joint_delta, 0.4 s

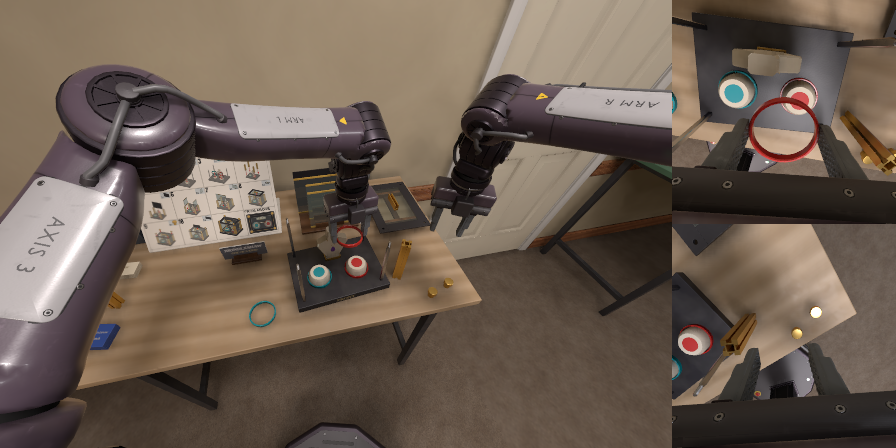R joints 122 34 -126 87 -74 27 -28, 549 -234 217, 0 1 -100, -24 -97 -1, 48. L joints 111 0 -119 69 -71 31 0, 550 -8 183, -1 0 -100, 36 -93 0, 69. Torso joints 750. Base. Head 3 46. Camera 138 2 642, 69 4 -72, 5 -100 0

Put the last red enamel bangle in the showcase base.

R500499501501499500501500 L396430461411558455495491 B500500500 E501500
